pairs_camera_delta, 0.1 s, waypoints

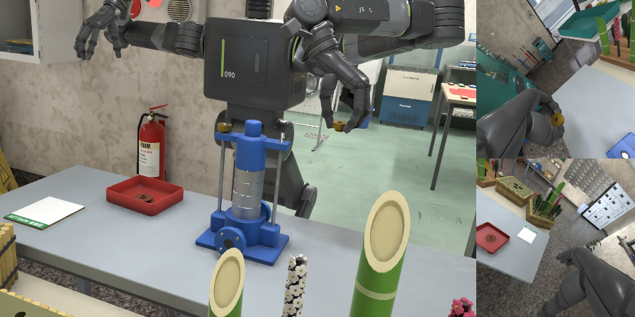R -384 -296 1219, -8 95 31, -50 24 -83, 96, tips 15 -12 123, 21 106 124, 4 106 125, -13 107 122, -28 104 102. L 195 -67 823, -8 95 31, -86 -22 47, 19, tips 15 -30 124, 24 -65 125, 7 -64 125, -10 -42 56, -22 -42 51. Base. Camera 455, 7 -95 -31

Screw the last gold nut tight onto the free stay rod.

R: position x=-2 y=+1 z=+0 rotation rx=+0.1 ry=+0.1 rz=-0.1 thumb thumb_x=+0 thumb_y=+0 thumb_z=+0 | L: position x=-88 y=-19 z=-23 rotation rx=+2.3 ry=-28.3 rz=-9.5 grip=-15 thumb thumb_x=+2 thumb_y=-18 thumb_z=-6 index index_x=-1 index_y=+10 index_z=-3 middle middle_x=-1 middle_y=+9 middle_z=-4 ring ring_x=+0 ring_y=+1 ring_z=+0 little little_x=+1 little_y=+1 little_z=+0 | base forward=+0 left=+0 turn_left=+0.0
